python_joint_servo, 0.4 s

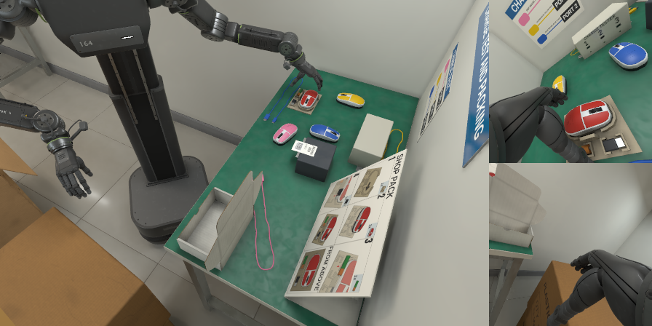R joints 36 62 -86 127 -20 -52 103, 414 -156 939, 30 25 -92, 95 5 32, 81, tips 13 -10 103, 18 89 104, 3 90 105, -11 90 102, -24 88 86. L joints -38 24 62 86 40 -51 8, 111 688 877, 0 -2 -100, -45 -89 2, 81, tips 12 19 99, 17 -97 100, 3 -97 101, -10 -99 97, -24 -96 80. Torso joints 856. Base. Camera 1045 151 1676, -60 17 -78, 28 96 -1
right.servo_j([0.627, 1.084, -1.508, 2.215, -0.355, -0.912, 1.805])
right.gripper.move(0.081)
right.move_thumb(0.013, -0.010, 0.103)
right.move_index(0.018, 0.089, 0.104)
right.move_middle(0.003, 0.090, 0.105)
right.move_ring(-0.011, 0.090, 0.102)
right.move_little(-0.024, 0.088, 0.086)
left.servo_j([-0.662, 0.415, 1.082, 1.495, 0.696, -0.886, 0.139])
left.gripper.move(0.081)
left.move_thumb(0.012, 0.019, 0.099)
left.move_index(0.017, -0.097, 0.100)
left.move_middle(0.003, -0.097, 0.101)
left.move_ring(-0.010, -0.099, 0.097)
left.move_little(-0.024, -0.096, 0.080)
torso.move(0.856)
base.move(0.000, 0.000, 0.000)

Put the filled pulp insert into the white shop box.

left.servo_j([-0.595, 0.491, 1.096, 1.390, 0.611, -0.966, 0.258])
left.move_thumb(0.013, 0.017, 0.100)
left.move_index(0.017, -0.095, 0.101)
left.move_middle(0.003, -0.096, 0.102)
left.move_ring(-0.011, -0.096, 0.099)
left.move_little(-0.024, -0.094, 0.082)
